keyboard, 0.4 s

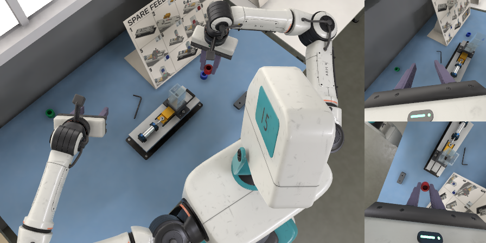R 129 989 603, 0 100 0, -93 0 37, 28. L -230 979 434, 3 77 64, 100 0 -5, 62. Base. Camera 1197, 4 92 38, 100 -4 0

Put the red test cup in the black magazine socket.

R> a62 r34 s43 e14 x28
